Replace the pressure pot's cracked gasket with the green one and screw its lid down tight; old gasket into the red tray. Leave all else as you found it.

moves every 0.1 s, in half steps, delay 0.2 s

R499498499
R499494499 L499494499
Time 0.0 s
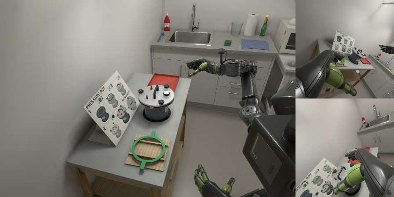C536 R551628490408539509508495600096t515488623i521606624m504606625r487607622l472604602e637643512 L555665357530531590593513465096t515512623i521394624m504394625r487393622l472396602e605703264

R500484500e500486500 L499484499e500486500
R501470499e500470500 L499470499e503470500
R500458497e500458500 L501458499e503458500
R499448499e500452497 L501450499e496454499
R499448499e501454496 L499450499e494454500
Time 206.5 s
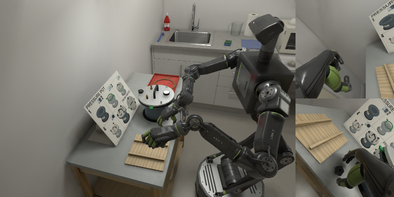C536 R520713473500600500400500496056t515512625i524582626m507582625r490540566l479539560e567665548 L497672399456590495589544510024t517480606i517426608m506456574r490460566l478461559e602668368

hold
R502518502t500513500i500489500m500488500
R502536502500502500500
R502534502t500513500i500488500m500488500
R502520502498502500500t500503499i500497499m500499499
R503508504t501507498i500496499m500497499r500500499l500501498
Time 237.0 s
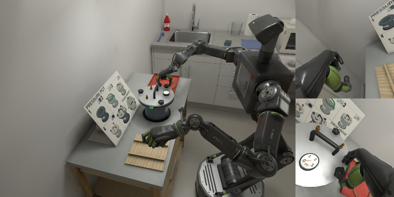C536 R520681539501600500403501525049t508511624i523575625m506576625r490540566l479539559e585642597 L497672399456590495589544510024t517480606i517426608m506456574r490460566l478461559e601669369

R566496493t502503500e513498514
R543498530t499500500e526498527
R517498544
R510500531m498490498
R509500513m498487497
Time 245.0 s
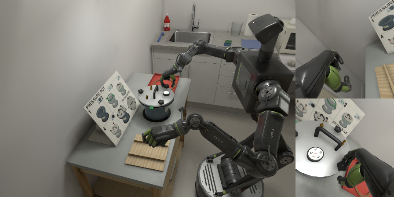C536 R525682539500600500403500525042t515518624i524577625m506573624r490540566l479539559e586642599 L497672400456590495589544510024t517480606i517426608m506456574r490460566l478461559e602668368

Ri501503500
Ri501503500m500501500
R502498502500490500500t500505500i501495500m500495500
R500498500500468500500i500496500
R500498500500452500500i500495500m500495500
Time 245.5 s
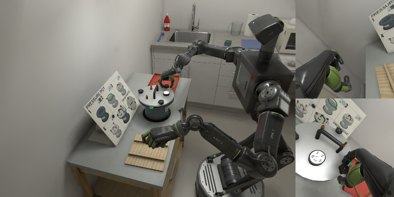C536 R523682537500600500403500526043t515518624i524576625m507577625r490540566l479539559e585642598 L497672399456590495589544510024t517480606i517426608m506456574r490460566l478461559e602668368

R502498502498446500500t500503500i500495500m500495500
R502496502498456500500t500503500m500495500
R502496502498478502500t500503500i500495500m500498500
Rt499500500i500499500
R502498500500500500500t500514497i499493498m500492497r500500499l500500499
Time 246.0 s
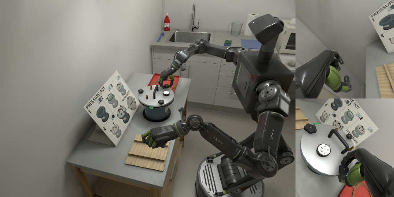C536 R523682537500600500401500487031t515523624i524569626m506570626r490540566l479539559e591642604 L497672399456590495589544510024t517480606i517426608m506456574r490460566l478461559e602668368

Rt502529490i498486495m499485494r500500497l501500497
Rt502531490i498485496m499485494
Rt503533487i498484495m499484493r500500497
R502498502500506500500t503538484i497481494m500481492r500500497l501500497
R502498502500516500500t504539482i497480492m500480491
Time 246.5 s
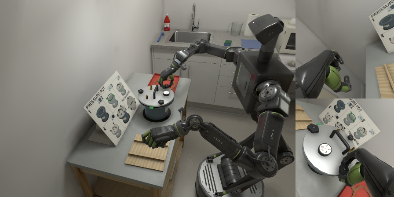C536 R523682537500600500401500485027t516525624i524566625m506568625r490540563l479539557e592643604 L497672399456590495589544510024t517480606i517426608m506456574r490460566l478461559e602668368

R502498502500524500500t503533487i497483494m500483493r500500497
R503498504500528500500t503527490i498487495m499485494r500501497l500500498
R503498504500530500500t504531488i498485495m499483493
R503498504500530500500t506535485i498484494m499480492r500501497l500501498
R503498505502528500500t509539483i497482494m499478491e483492485
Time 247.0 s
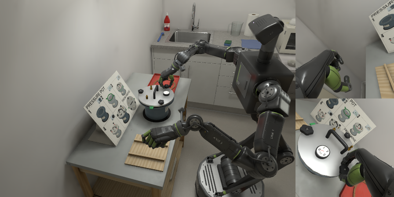C536 R523682537500600500400500500027t513526624i524565625m507569625r490540559l479539554e589643602 L497672399456590495589544510024t517480606i517426608m506456574r490460566l478461559e602668368

R503498505502528500500r499501498
R503498505500526500500m497477490l500501499
R504498507500520500500t511539483r499501499
R504498507500514500500
R505498507500512500500t512539483r500502499l500501500
